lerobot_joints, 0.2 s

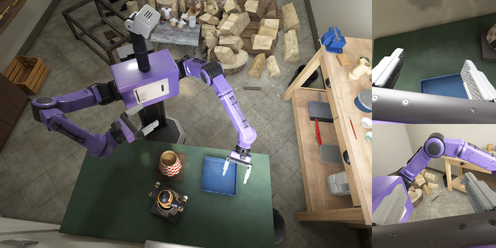R joints 152 54 49 102 51 -83 121, 394 -87 567, -29 95 -7, 95 30 3, 94. L joints 135 1 -9 76 89 -49 79, 725 202 289, 62 -52 -58, -74 -63 -23, 94. Torso joints 758. Base. Camera 802 -124 1277, -39 20 -90, 41 91 3
{"right_j1.pos": 151.5, "right_j2.pos": 53.8, "right_j3.pos": 48.9, "right_j4.pos": 102.1, "right_j5.pos": 51.4, "right_j6.pos": -83.4, "right_j7.pos": 120.6, "right_grip.pos": 100, "left_j1.pos": 134.6, "left_j2.pos": 1.1, "left_j3.pos": -9.2, "left_j4.pos": 75.7, "left_j5.pos": 88.6, "left_j6.pos": -48.9, "left_j7.pos": 78.6, "left_grip.pos": 100, "t1.pos": 757.7, "forward.pos": 0.0, "left.pos": 0.0, "turn_left.pos": 0.0}

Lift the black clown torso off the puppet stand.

{"right_j1.pos": 151.5, "right_j2.pos": 53.9, "right_j3.pos": 48.9, "right_j4.pos": 102.3, "right_j5.pos": 51.3, "right_j6.pos": -83.4, "right_j7.pos": 120.5, "right_grip.pos": 100, "left_j1.pos": 127.9, "left_j2.pos": 4.5, "left_j3.pos": 7.3, "left_j4.pos": 72.8, "left_j5.pos": 92.6, "left_j6.pos": -28.2, "left_j7.pos": 58.3, "left_grip.pos": 100, "t1.pos": 758.4, "forward.pos": 0.0, "left.pos": 0.0, "turn_left.pos": 0.0}
